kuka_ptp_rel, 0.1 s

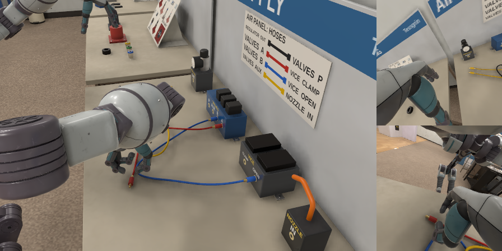R joints 147 47 -122 98 -47 97 68, 620 -280 25, -6 -17 -98, -92 39 -1, 13, tips 24 34 133, 26 82 135, 8 54 93. L joints 125 68 -56 116 72 -101 54, 678 380 280, 1 0 -100, -97 -25 -1, 119, tips 21 14 152, 30 -130 154, 6 -130 154. Torso joints 304. Base. Camera 515 -1000 678, 31 77 -56, 92 -38 -1

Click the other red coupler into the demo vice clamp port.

R: PTP_REL {A1 -0.45, A2 0.13, A3 -0.10, A4 0.01, A5 -0.40, A6 -0.30, A7 -0.20}
R: GRIP(14.0)
L: PTP_REL {A1 -0.01, A2 -0.02, A3 -0.02, A4 -0.08, A5 -0.02, A6 0.03, A7 -0.05}
